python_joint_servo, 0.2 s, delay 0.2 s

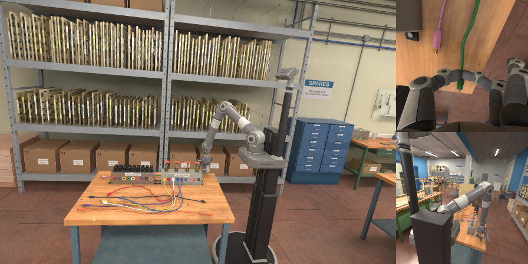R joints 57 54 15 117 126 -21 -84, 368 -321 35, -4 -5 -100, 15 -99 5, 0, tips 0 -12 159, 30 105 172, 0 9 162, -30 102 173. Torso joints 979. Base. Camera 830 1588 925, -18 -95 -24, -98 16 8
arm.servo_j([1.001, 0.940, 0.258, 2.037, 2.206, -0.373, -1.467])
arm.gripper.move(0.000)
arm.move_thumb(0.000, -0.012, 0.159)
arm.move_index(0.030, 0.105, 0.172)
arm.move_middle(0.000, 0.009, 0.162)
arm.move_ring(-0.030, 0.102, 0.173)
torso.move(0.979)
base.move(0.000, 0.000, 0.000)

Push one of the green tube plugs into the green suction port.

arm.servo_j([1.026, 0.914, 0.287, 2.049, 2.231, -0.403, -1.483])
arm.move_thumb(0.000, 0.004, 0.148)
arm.move_index(0.030, 0.101, 0.174)
arm.move_middle(0.000, -0.017, 0.144)
arm.move_ring(-0.030, 0.097, 0.175)
